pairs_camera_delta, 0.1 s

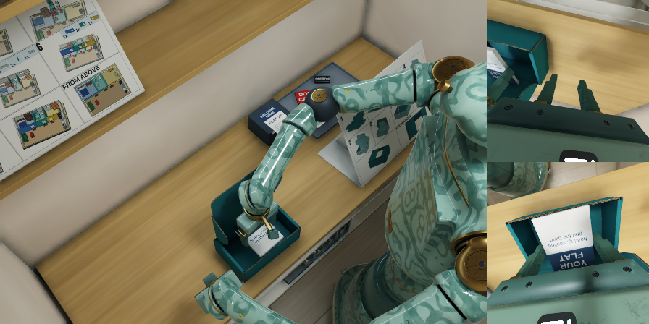R 43 198 1383, 5 57 82, -75 57 -34, 90. L -75 328 1284, -15 12 98, -80 58 -19, 40. Base. Camera 1365, -5 -56 -83

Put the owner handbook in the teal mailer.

R: position x=-6 y=+2 z=+29 rotation rx=+0.1 ry=+0.6 rz=+0.8 grip=-3 | L: position x=+0 y=-1 z=+0 | base forward=+0 left=+0 turn_left=+0.0
